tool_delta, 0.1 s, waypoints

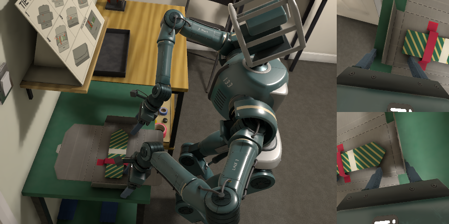R -41 969 862, -47 88 -11, 2 13 99, 61. L -51 972 592, -39 92 -1, 1 2 100, 87. Base. Camera 989, 7 71 70, 99 -10 0

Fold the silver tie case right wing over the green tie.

R502493498502500500499 L494499513503499501501 B500500500
